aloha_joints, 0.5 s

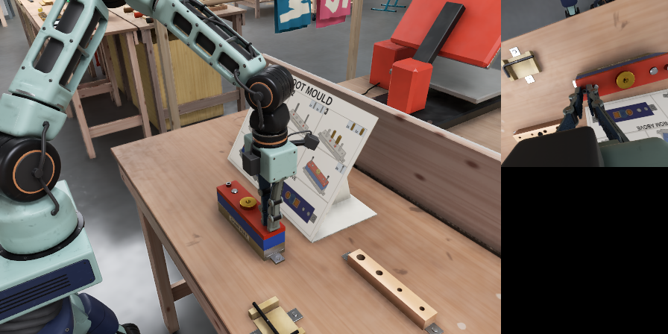R joints -30 42 -66 114 46 57 122, 434 -153 975, -1 0 -100, 3 100 0, 11. Torso joints 395. Base. Camera 83 -696 1506, 42 74 -53, 86 -52 -4
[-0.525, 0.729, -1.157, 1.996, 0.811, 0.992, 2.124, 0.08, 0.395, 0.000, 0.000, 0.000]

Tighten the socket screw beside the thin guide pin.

[-0.526, 0.701, -1.141, 1.998, 0.768, 0.970, 2.020, 0.19, 0.395, 0.000, 0.000, 0.000]
